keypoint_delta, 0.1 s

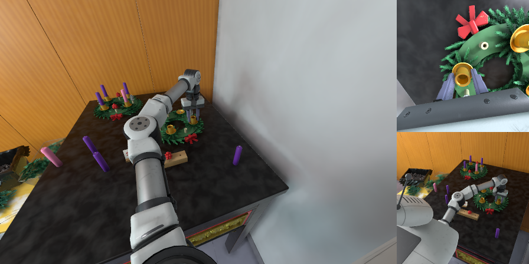R -28 408 639, 0 100 0, -95 0 -32, 38. Base. Head -18 38. Camera 470, 0 62 79, 100 0 0

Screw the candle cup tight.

R500500500484500524516500476 B500500500
